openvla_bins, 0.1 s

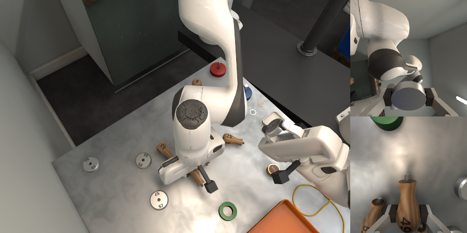R 52 163 765, 6 61 79, -87 42 -26, 33. L 240 28 599, -76 -63 -15, 36 -21 -91, 48. Camera 796, 0 -48 -88

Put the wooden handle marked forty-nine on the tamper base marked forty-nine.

131 115 116 127 116 124 0 128 128 128 128 128 128 121
